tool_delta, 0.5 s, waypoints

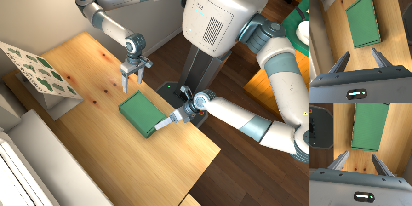R -44 833 536, -5 98 -19, -69 -17 -70, 94. L 121 826 324, -50 86 -6, 69 44 57, 88. Base. Camera 983, 8 88 46, 100 -9 0

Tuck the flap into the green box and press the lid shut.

R437538469497513499534 L466497465475488482540 B500500500
